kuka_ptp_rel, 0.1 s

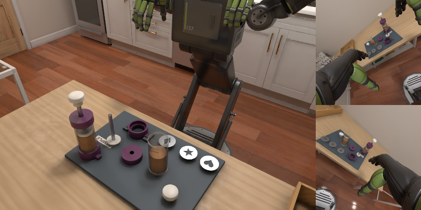R joints 121 29 -75 122 -88 103 -88, 349 -52 324, 1 0 -100, 100 0 1, 96, tips 15 -12 123, 21 106 124, 4 106 125, -13 107 122, -28 104 102. L joints 14 131 50 138 129 -75 68, 233 178 348, 1 -1 -100, -100 0 -1, 96, tips 15 12 123, 21 -106 124, 4 -106 125, -13 -107 122, -28 -104 102. Torso joints 408. Base. Camera 1046 413 615, -67 -43 -61, -54 84 0

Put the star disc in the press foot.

R: PTP_REL {A1 -0.02, A2 0.05, A3 -0.01, A4 -0.01, A5 -0.02, A6 -0.02, A7 -0.06}
L: PTP_REL {A1 -0.13, A2 0.11, A3 -0.01, A4 -0.01, A5 -0.09, A6 0.14, A7 0.05}
SET_base({forward 16.7, left -13.4, turn_left 0.00})
